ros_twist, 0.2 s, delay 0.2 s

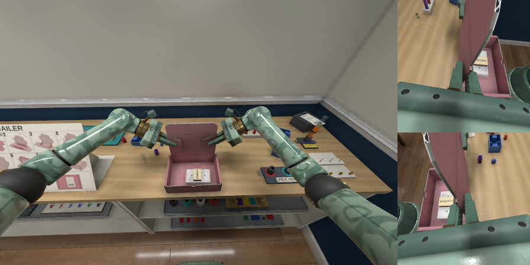R 537 -71 166, -4 81 -58, 99 10 8, 7. L 536 93 168, -3 -82 -58, -99 11 -9, 7. Base. Head -2 43. Camera 147 -3 592, 73 -2 -68, -3 -100 0

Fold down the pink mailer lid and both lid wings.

right_twist: {linear: {x: -0.092, y: 0.003, z: -0.047}, angular: {x: 0.10, y: -1.06, z: 0.05}}
right_gripper: {position: 0.007}
left_twist: {linear: {x: -0.088, y: 0.002, z: -0.047}, angular: {x: -0.10, y: -1.09, z: -0.07}}
left_gripper: {position: 0.006}
cmd_vel: {linear: {x: 0.000, y: 0.000}, angular: {z: 0.00}}
head: {pan: 0.00, tilt: 0.00}
